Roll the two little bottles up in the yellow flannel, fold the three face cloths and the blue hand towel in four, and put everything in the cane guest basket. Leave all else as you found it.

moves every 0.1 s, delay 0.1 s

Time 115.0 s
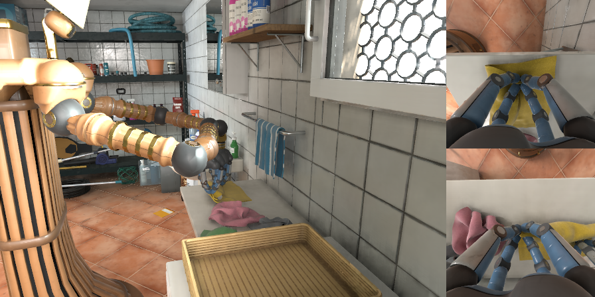C514 R485633582500600500552500585009t500491680i514501680m500519680r490501681e473567478 L495645638500600500552500586010t500513680i516500681m499483681r488501680e409567698

Lt500498499i496500498r508500501
Lr510500499
Lt500491495i488500494m501510495r510501493
Lt500486493i481499490m501517491r516500488
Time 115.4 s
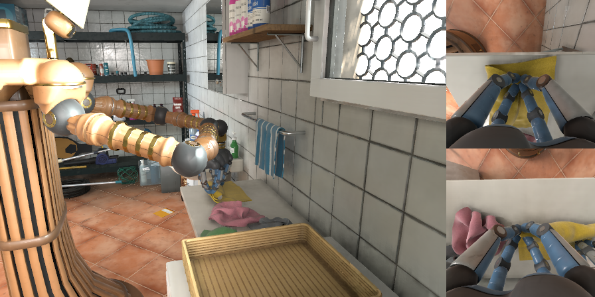C514 R485633582500600500552500585009t500491680i514501680m500519680r490501681e473567478 L495645638500600500552500586010t500513680i515501681m499483680r492500683e409567698

Lt500483491i475499485m501522487r521500483
Li476499486r521501485
hold
Lr520502487
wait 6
L499499500
L498496500
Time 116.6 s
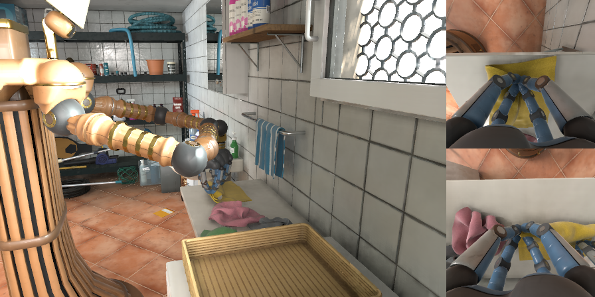C514 R485633582500600500552500585009t500491680i514501680m500519680r490501681e473567478 L495645638500600500552500586006t500510680i513501681m500485679r493498680e409567698

L498494501
L498492501
L497490500
L497489500
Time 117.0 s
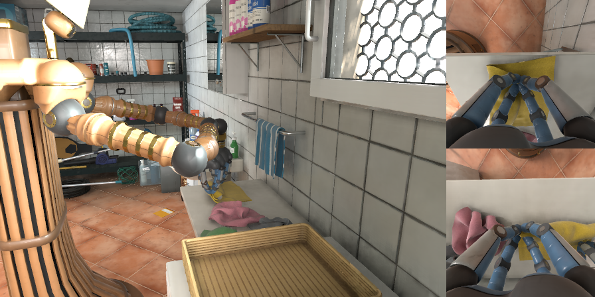C514 R485633582500600500552500585009t500491680i514501680m500519680r490501681e473567478 L494642638500600500552500586005t500510680i513501681m499485679r493498680e409565699

L497489501
L496490501
L495490500
L495490500
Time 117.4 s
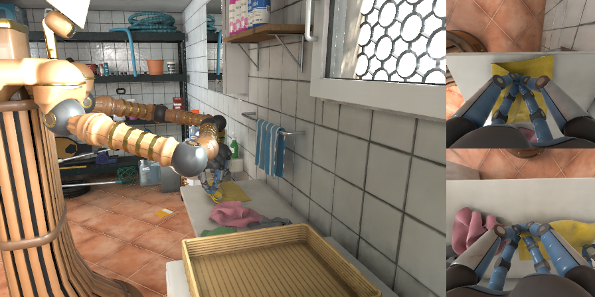C514 R485633582500600500552500585009t500491680i514501680m500519680r490501681e473567478 L493638639500600500552500586005t500510680i513501681m499485679r493498680e408564700

L495490500
L494490501
L493490501
L492491500
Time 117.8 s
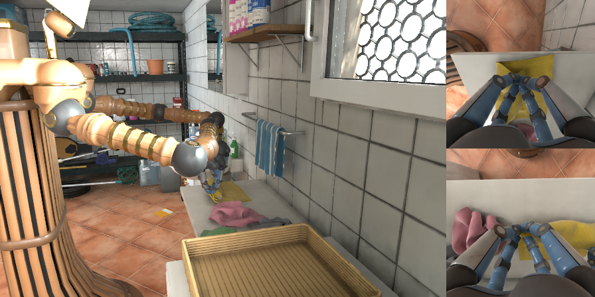C514 R485633582500600500552500585009t500491680i514501680m500519680r490501681e473567478 L491634639500600500552500586005t500510680i513501681m499485679r493498680e407562701

L491492500e499493503
L491492500e499493503
L492492500e498499502
L491494499e499500501
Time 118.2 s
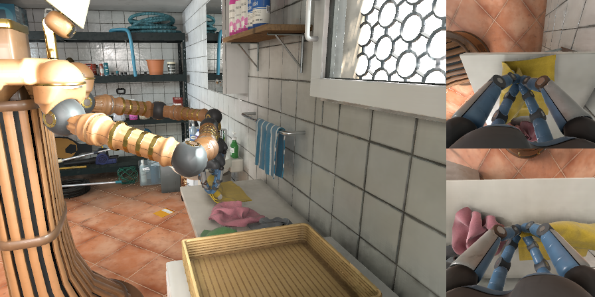C514 R485633582500600500552500585009t500491680i514501680m500519680r490501681e473567478 L487630639500600500552500586005t500510680i513501681m499485679r493498680e405560704

L491495499e498500502
L491495499
L490495499
L490496499
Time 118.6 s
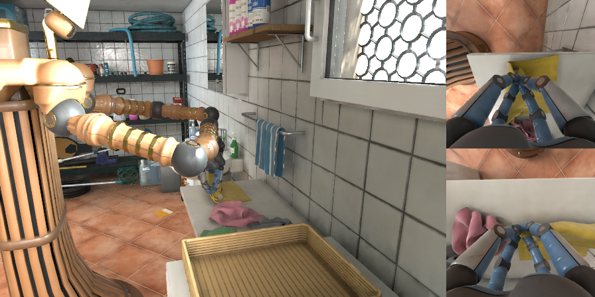C514 R485633582500600500552500585009t500491680i514501680m500519680r490501681e473567478 L484628639500600500552500586005t500510680i513501681m499485679r493498680e403560706

L489496498
L489497498
L490497499
L492498499
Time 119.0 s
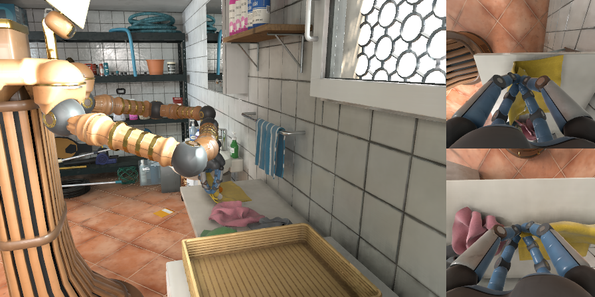C514 R485633582500600500552500585009t500491680i514501680m500519680r490501681e473567478 L480627638500600500552500586005t500510680i513501681m499485679r493498680e402560707

L494499498
L495499498
hold
hold
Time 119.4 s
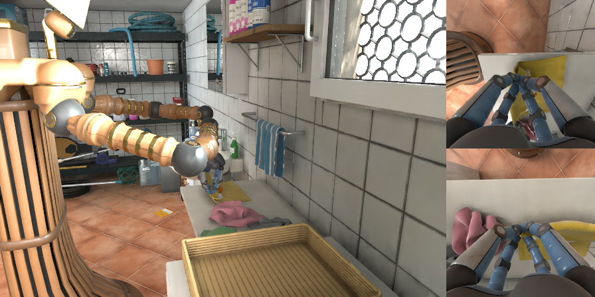C514 R485633582500600500552500585009t500491680i514501680m500519680r490501681e473567478 L477627638500600500552500586005t500510680i513501681m499485679r493498680e400560708

hold
L499499500
hold
hold
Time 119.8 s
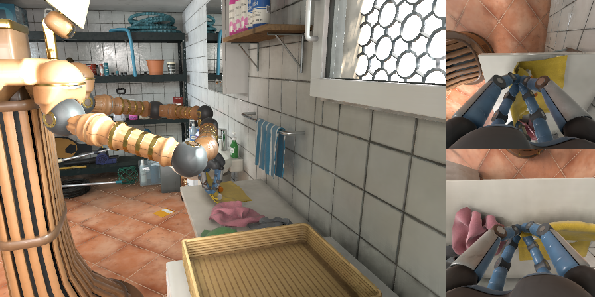C514 R485633582500600500552500585009t500491680i514501680m500519680r490501681e473567478 L477627638500600500552500586005t500510680i513501681m499485679r493498680e400560708

hold
hold
L497499499
R498499499 L496498499
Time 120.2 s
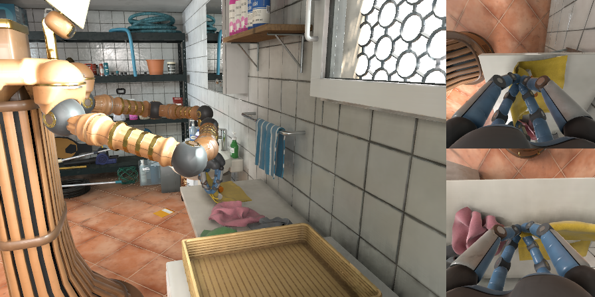C514 R485633582500600500552500585009t500491680i514501680m500519680r490501681e473567478 L477627638500600500552500586005t500510680i513501681m499485679r493498680e400560708

L494497498
R497498498 L492496498
R497498498 L490496497
R497498498 L490497497
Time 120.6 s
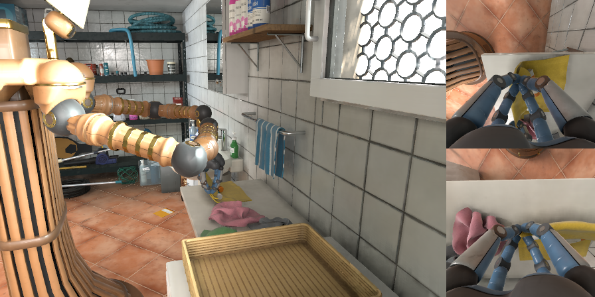C514 R484633581500600500552500585009t500491680i514501680m500519680r490501681e473567477 L475626637500600500552500586005t500510680i513501681m499485679r493498680e399560709

R497499498 L490498497e499498501
R496499498 L490498497
L490498497
R497499498 L489499496
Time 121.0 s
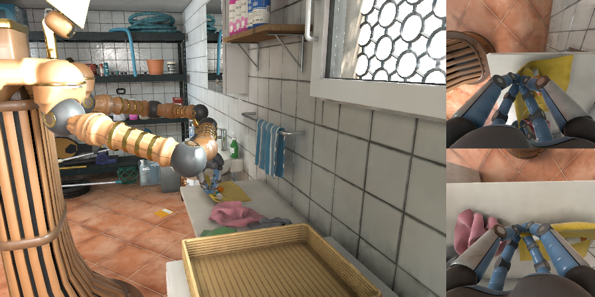C514 R483633580500600501552500585009t500491680i514501680m500519680r490501681e472567476 L471625636500600500552500586005t500510680i513501681m499485679r493498680e397560710

R496499498 L490500497
R496500498 L490500497
R496501498 L490500497
R496501498 L491502497
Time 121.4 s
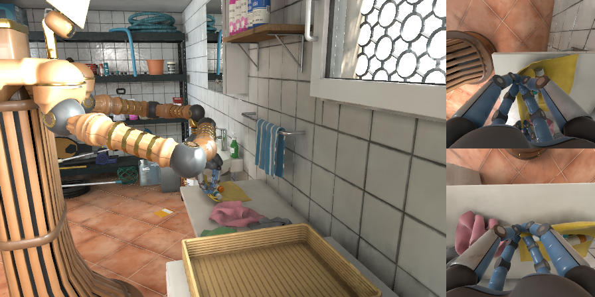C514 R482633580500600501552500585009t500491680i514501680m500519680r490501681e472567476 L466625635500600500552500586005t500510680i513501681m499485679r493498680e396561711

R496501499 L491503497
R497502499 L491503497
R497502498 L491503497
R497502498 L492503498
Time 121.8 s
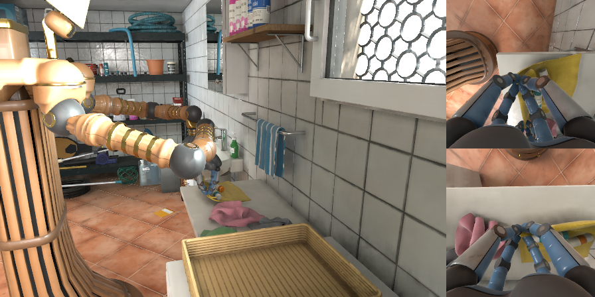C514 R481634579500600501552500585009t500491680i514501680m500519680r490501681e472568475 L463627633500600500552500586005t500510680i513501681m499485679r493498680e394562712

R497501499 L495503498
R498501499 L497502499
hold
L498499500
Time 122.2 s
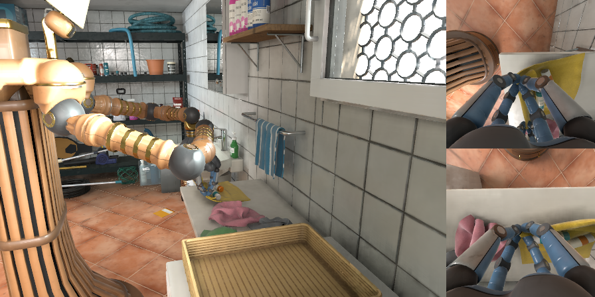C514 R480635579500600500552500585009t500491680i514501680m500519680r490501681e471569475 L461628633500600500552500586005t500510680i513501681m499485679r493498680e394563712

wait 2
Rt500514492i480499487m500478488r521499486 Lt500486491i477499486m501519489r519502487
Rt500504496i490499492m500488492r510499492 Lt500496495i489499491m501509493r508502492
Rt500485500i510499497m500506497r487499497 Lt500515499i510499497m501490498r482502500
Rt500473500i524500499m500519499r477499498 Lt500524500i525499498m501477500r471502502
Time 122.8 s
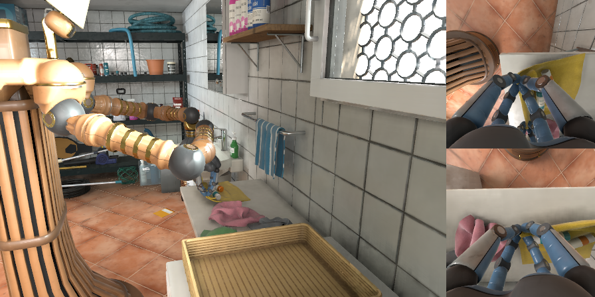C514 R480635579500600500552500585009t500491679i514500680m500519680r490501680e471569475 L461628633500600500552500586006t500511679i513501680m499485679r493498679e394563712

Rt500474500i527501500m500522500r469500500 Lt500527501i527498500m501474502r469501501
Rt500482499r477500501 Lt500517500i520499501m500482502r479500500
Rt500493500i508500501m500507501r489500501 Li508500501m500493501
Lr496500500
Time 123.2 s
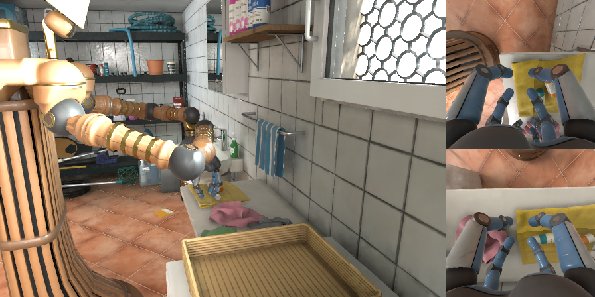C514 R480635579500600500552500585056t500463679i538500678m500538678r463500678e471569475 L461628633500600500552500586057t500538679i538500678m500462679r464500679e394563712

hold
hold
hold
hold
